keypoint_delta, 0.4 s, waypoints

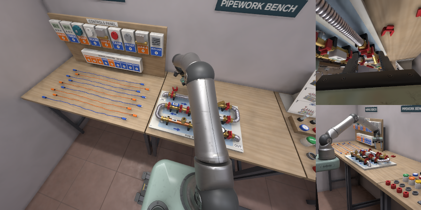R 252 590 566, 56 73 -39, 58 0 82, 52. Base. Camera 706, 0 81 59, 100 0 0

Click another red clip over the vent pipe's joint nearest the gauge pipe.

R591535544468509495485509481 B500500500
